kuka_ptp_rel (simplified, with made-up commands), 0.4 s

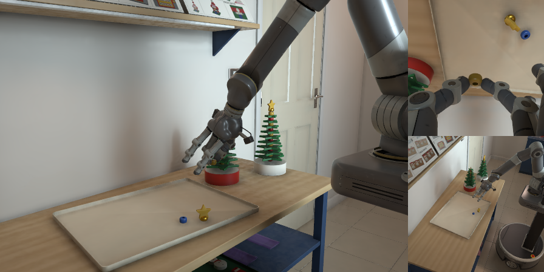R joints -65 19 -38 127 -1 14 -72, 543 230 188, 46 6 -88, -13 99 0, 17, tips 0 -23 176, 30 96 176, 0 18 178, -30 95 176. Torso joints 731. Base. Camera -318 916 482, 78 -59 -20, -60 -80 -1

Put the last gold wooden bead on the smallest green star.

PTP_REL {A1 12.57, A2 -3.89, A3 3.45, A4 -6.45, A5 0.98, A6 9.01, A7 -15.19}
GRIP(2.0)
